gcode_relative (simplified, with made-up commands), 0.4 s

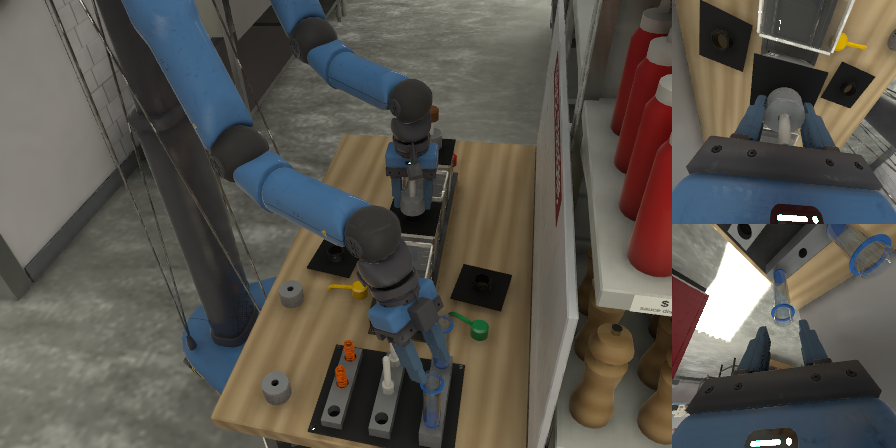R 582 -534 203, 37 -22 -90, 50 86 0, 42. L 493 -142 189, 0 0 -100, -100 -5 0, 49. Base. Camera 656 -1042 920, -26 71 -65, 96 26 -10

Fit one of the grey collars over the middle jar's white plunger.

T2 G91 G1 X1.1 Y-0.5 Z0.0 A0.0 B0.0 C-50.1 S35.4
